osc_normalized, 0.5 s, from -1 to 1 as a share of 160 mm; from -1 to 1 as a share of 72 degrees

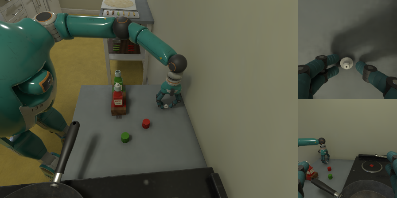R 353 -413 350, 77 64 -7, 64 -77 -6, 126, tips 0 -75 146, 12 74 147, -12 74 147. L 653 184 23, -1 0 -100, 97 24 -1, 27, tips 0 23 145, 12 -22 147, -12 -22 147. Base. Camera 654 -358 594, -12 69 -72, 96 26 9

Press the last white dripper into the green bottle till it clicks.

[0.000, 0.000, 0.000, 0.000, 0.000, 0.000, -1.00, 0.000, 0.000, 0.000, 0.000, 0.000, 0.000, 0.000, 0.000, 0.000, 0.000, 0.000, 0.000, 0.000, 0.000, 0.000, 0.74, 0.000, -0.016, 0.000, 0.000, 0.017, 0.000, 0.000, 0.017, 0.000, 0.000, 0.000, 0.000]
